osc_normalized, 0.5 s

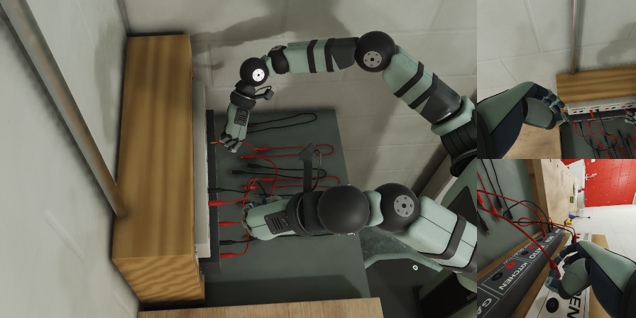R 645 -299 271, 56 3 -83, -5 100 0, 1, tips 14 29 90, 17 48 92, 5 38 53, -8 36 47. L 586 26 587, 4 -61 -79, -92 -33 20, 9, tips 13 -29 105, 18 -50 105, 3 -50 105, -10 -51 102. Base. Camera 639 380 1363, -2 -50 -87, -100 6 -1

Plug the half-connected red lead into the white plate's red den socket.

[0.020, 0.001, -0.018, -0.001, -0.003, 0.003, 1.00, -0.001, -0.026, 0.015, -0.009, 0.026, 0.012, 0.000, 0.000, 0.000, 0.000, 0.000, 0.000, -0.003, -0.001, 0.002, 0.000, 0.000, 0.000, 0.78, 0.000, 0.000, 0.000, 0.000, 0.000, 0.000, 0.000, 0.000, 0.000, 0.000, 0.000, 0.000, 0.000, 0.000, 0.000]
